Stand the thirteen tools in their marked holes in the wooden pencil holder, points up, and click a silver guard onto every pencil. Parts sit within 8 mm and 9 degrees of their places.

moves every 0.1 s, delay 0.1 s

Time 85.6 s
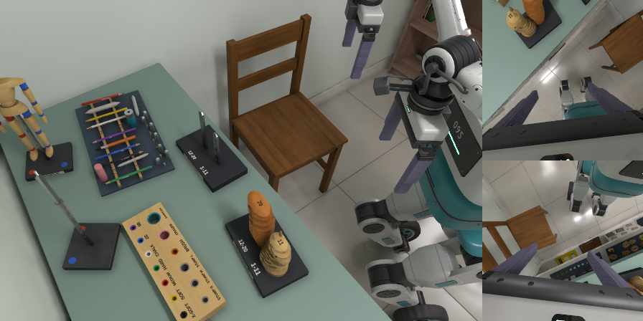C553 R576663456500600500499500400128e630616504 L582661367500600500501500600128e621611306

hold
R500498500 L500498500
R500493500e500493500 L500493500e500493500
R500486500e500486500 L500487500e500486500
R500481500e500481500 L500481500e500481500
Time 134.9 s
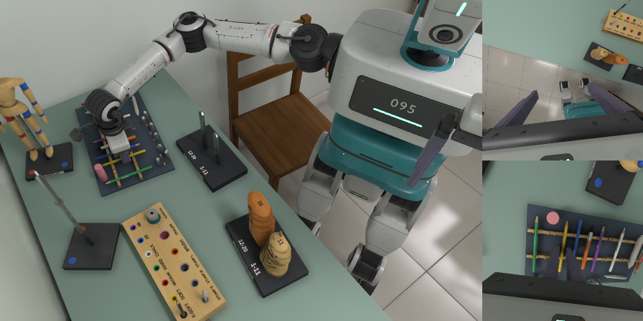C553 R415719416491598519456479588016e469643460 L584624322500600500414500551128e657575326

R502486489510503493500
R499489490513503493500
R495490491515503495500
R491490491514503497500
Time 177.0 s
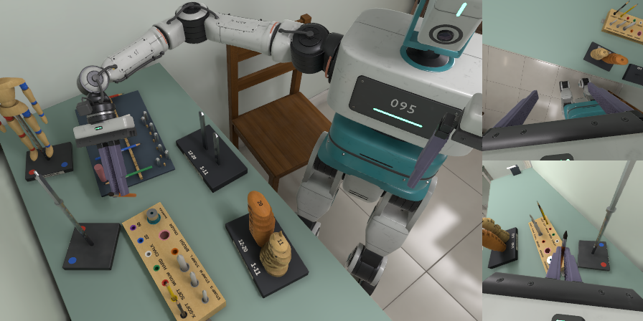C553 R432688362521565427403524493008e470638464 L584624322500600500414500551128e657575326

R529501475483492504500
R530502475483492504500
R533504475483492504500
R535507475483493504500
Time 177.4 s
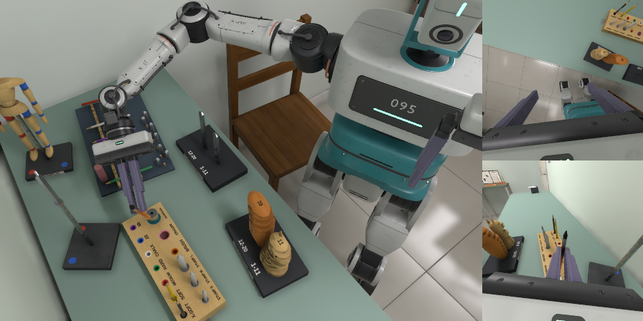C553 R445688351527547416404514476008e471639465 L584624322500600500414500551128e657575326

R535511476483494504500
R533514479485494504500
R522514486490496503500e496509489
R511511493495498502500
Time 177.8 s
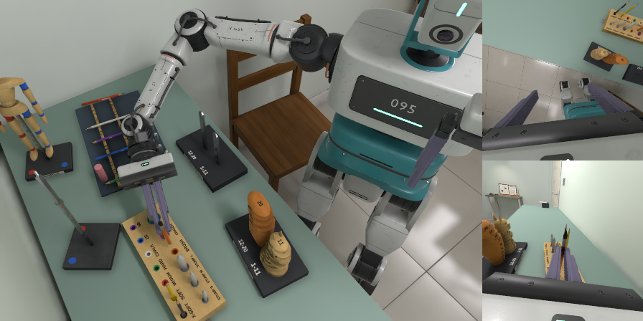C553 R459694341533528410406502466008e470643463 L584624322500600500414500551128e657575326

R504505497
hold
R500500500
hold
hold
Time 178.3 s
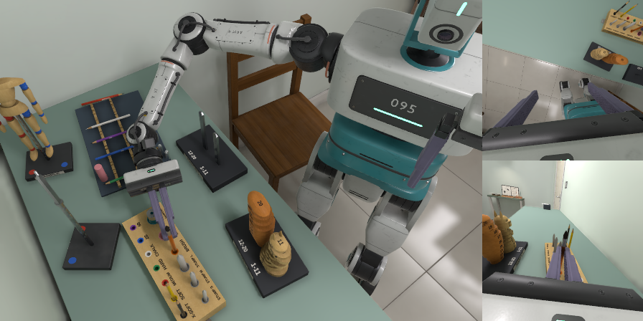C553 R461696340534526410406500465008e470645461 L584624322500600500414500551128e657574326

hold
R499503500
R499506500
R499508500
R500509500
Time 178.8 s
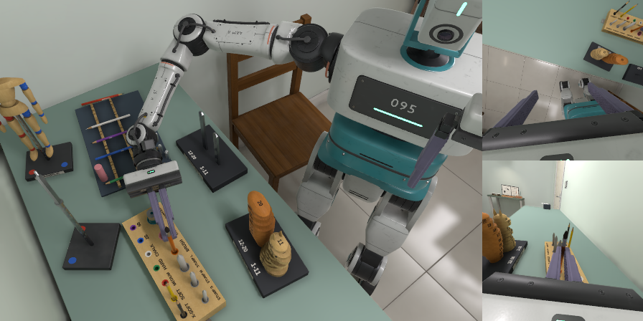C553 R461698340534526410406500465008e470645460 L584624322500600500414500551128e657575326

R501510500
R500512500
R500514500
R500514500
